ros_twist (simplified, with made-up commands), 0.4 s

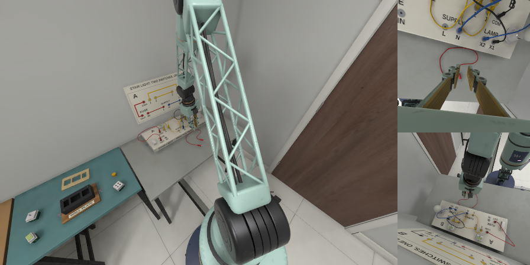R 681 -345 927, 0 -19 -98, 11 -98 19, 26. Base. Camera 43 157 1631, 55 -47 -69, -65 -76 0

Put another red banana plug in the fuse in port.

twist: {linear: {x: -0.063, y: 0.058, z: -0.011}, angular: {x: -0.17, y: 0.82, z: 0.46}}
gripper: {position: 0.026}
cmd_vel: {linear: {x: 0.000, y: 0.000}, angular: {z: 0.000}}
